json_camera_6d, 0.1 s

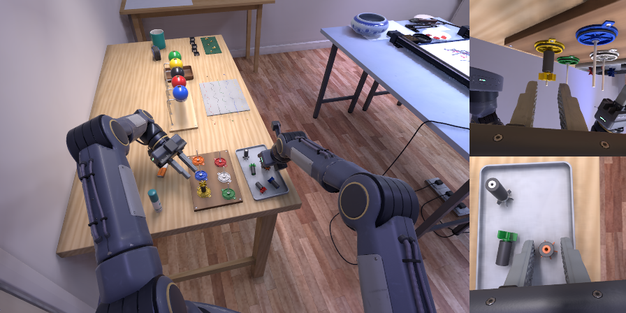R 120 22 917, -17 25 95, 95 -24 23, 29. L -143 49 831, 72 70 1, 57 -60 56, 23. Camera 722, 0 -69 -73
{"right": {"position": [0.120, 0.022, 0.917], "rotation": [-0.281, -0.940, 0.195, 0.945, -0.236, 0.226], "gripper": 0.029}, "left": {"position": [-0.143, 0.049, 0.831], "rotation": [-0.398, 0.393, 0.829, 0.574, -0.598, 0.559], "gripper": 0.023}}

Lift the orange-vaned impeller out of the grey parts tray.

{"right": {"position": [0.120, 0.022, 0.917], "rotation": [-0.281, -0.940, 0.193, 0.945, -0.236, 0.226], "gripper": 0.029}, "left": {"position": [-0.143, 0.049, 0.831], "rotation": [-0.398, 0.393, 0.829, 0.574, -0.598, 0.559], "gripper": 0.023}}
